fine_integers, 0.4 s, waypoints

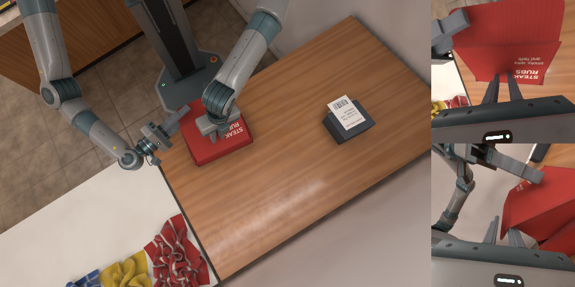R 561 -69 161, -30 95 -6, 22 1 -98, 24. L 684 -16 125, 2 -19 -98, -8 98 -20, 22. Base. Camera 957 -9 922, -30 -3 -95, 41 90 -16
56077,-6882,16073,-15751,-4161,687,2422,68391,-1615,12547,-1340,31152,-3067,2234,0,0,0

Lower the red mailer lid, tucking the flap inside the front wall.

56400,-10864,15981,-15892,-4401,-1018,2418,68269,-1687,12571,-1402,31103,-3140,2176,2,-12,1
